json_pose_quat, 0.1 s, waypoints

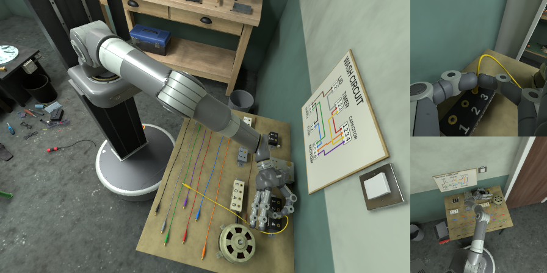R 873 131 75, 85 -47 -25, -47 -88 7, 0, tips 0 -14 159, 30 106 171, 0 7 160, -30 107 171. Base. Camera 706 -200 760, -31 45 -84, 71 70 11
{"arm": {"position": [0.873, 0.131, 0.075], "rotation": [0.175, 0.770, -0.173, 0.588], "gripper": 0.000, "thumb": [0.000, -0.014, 0.159], "index": [0.030, 0.106, 0.171], "middle": [0.000, 0.007, 0.160], "ring": [-0.030, 0.107, 0.171]}, "base": [0.000, 0.000, 0.000]}

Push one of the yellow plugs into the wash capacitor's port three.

{"arm": {"position": [0.870, 0.131, 0.056], "rotation": [0.176, 0.774, -0.172, 0.584], "thumb": [0.000, 0.003, 0.148], "index": [0.030, 0.103, 0.172], "middle": [0.000, -0.018, 0.142], "ring": [-0.030, 0.103, 0.173]}}
